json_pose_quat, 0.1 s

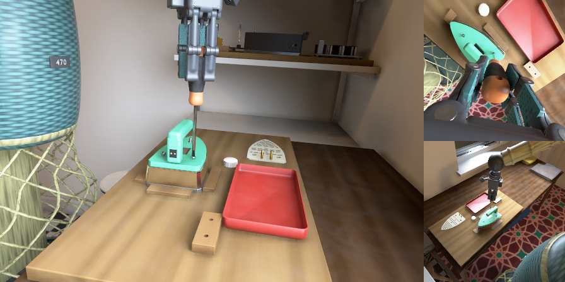R 604 -105 239, 0 0 -100, 64 -77 0, 31. Camera 798 -593 280, -29 90 -31, 94 32 5
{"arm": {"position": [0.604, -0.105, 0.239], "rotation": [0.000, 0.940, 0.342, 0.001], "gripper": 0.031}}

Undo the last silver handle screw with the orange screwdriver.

{"arm": {"position": [0.605, -0.105, 0.237], "rotation": [-0.002, 0.832, 0.555, -0.001], "gripper": 0.026}}
